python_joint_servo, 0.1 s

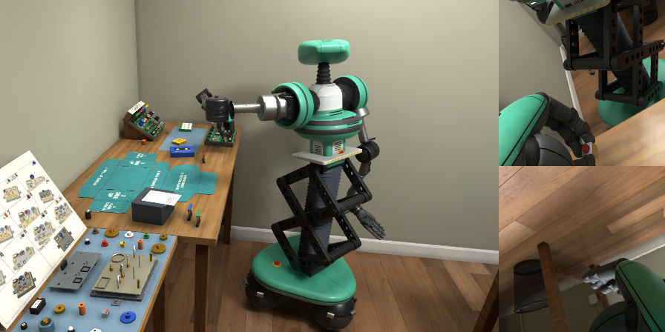R joints -22 8 0 49 0 -80 40, -200 -287 452, -95 32 -1, -20 -63 -75, 96, tips 15 -12 123, 21 106 124, 4 106 125, -13 107 122, -28 104 102. L joints 93 66 -90 97 126 -93 -100, 409 257 886, -4 -3 -100, 65 76 -5, 5, tips 14 -36 123, 24 -58 125, 6 -53 124, -10 -43 55, -22 -42 51. Torso joints 208. Base. Camera -1007 1406 1546, 67 -62 -41, -66 -75 7
right.servo_j([-0.388, 0.141, -0.005, 0.863, -0.001, -1.391, 0.706])
right.gripper.move(0.096)
right.move_thumb(0.015, -0.012, 0.123)
right.move_index(0.021, 0.106, 0.124)
right.move_middle(0.004, 0.106, 0.125)
right.move_ring(-0.013, 0.107, 0.122)
right.move_little(-0.028, 0.104, 0.102)
left.servo_j([1.627, 1.154, -1.566, 1.698, 2.194, -1.617, -1.749])
left.gripper.move(0.005)
left.move_thumb(0.014, -0.036, 0.123)
left.move_index(0.024, -0.058, 0.125)
left.move_middle(0.006, -0.053, 0.124)
left.move_ring(-0.010, -0.043, 0.055)
left.move_little(-0.022, -0.042, 0.051)
torso.move(0.208)
base.move(0.000, 0.000, 0.000)

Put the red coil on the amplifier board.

right.servo_j([-0.386, 0.141, -0.006, 0.859, -0.001, -1.389, 0.706])
left.servo_j([1.615, 0.978, -1.551, 1.510, 2.207, -1.581, -1.694])
left.gripper.move(0.000)
left.move_thumb(0.018, -0.044, 0.121)
left.move_index(0.022, -0.049, 0.122)
left.move_middle(0.006, -0.053, 0.125)
left.move_ring(-0.011, -0.043, 0.055)
left.move_little(-0.021, -0.041, 0.051)
